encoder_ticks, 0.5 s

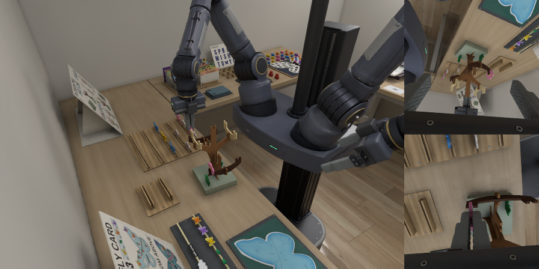R joints -5 26 12 111 -31 54 -41, 412 -140 205, 0 0 -100, -98 21 0, 4. L joints -8 -6 -52 112 18 80 -125, 283 328 313, 18 -66 -73, 97 26 0, 110. Torso joints 579. Base. Camera 816 547 731, -45 -68 -58, -82 57 -4
1990,2349,2187,3306,1693,2661,1584,4,1960,1975,1458,3327,2255,2956,627,110,579,0,0,2048

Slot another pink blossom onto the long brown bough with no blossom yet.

1997,2355,2183,3313,1691,2641,1585,0,1960,1975,1458,3327,2255,2956,627,110,579,0,0,2048
